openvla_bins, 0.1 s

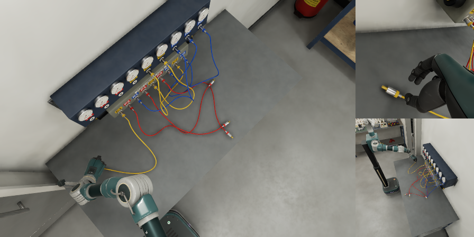R -405 238 1231, -8 17 98, 22 -96 18, 24, tips 15 27 124, 23 66 126, 7 67 125, -10 40 66, -21 39 60. Base. Camera 1322, 0 -22 -97

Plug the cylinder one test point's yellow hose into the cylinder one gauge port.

127 129 129 128 128 128 64 128 128 128 128 128 128 128 128 128 128 128 128 128 128 128 128 128 128
